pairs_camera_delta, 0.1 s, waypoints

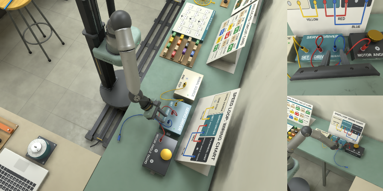R 112 128 1175, 68 57 45, -39 81 -44, 31. Camera 1198, 0 -45 -90

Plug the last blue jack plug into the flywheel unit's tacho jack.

position x=-39 y=-25 z=-11 rotation rx=-6.7 ry=-16.9 rz=-4.6
